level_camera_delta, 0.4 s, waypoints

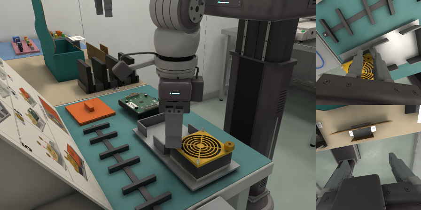R -224 114 1093, 0 100 0, -52 0 85, 94. L 25 258 389, -1 100 0, 8 0 100, 27. Base. Camera 1173, -1 45 90, 100 2 0

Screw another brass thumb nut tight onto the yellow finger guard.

R500500500500500500500 L500500500500443500485 B500500500
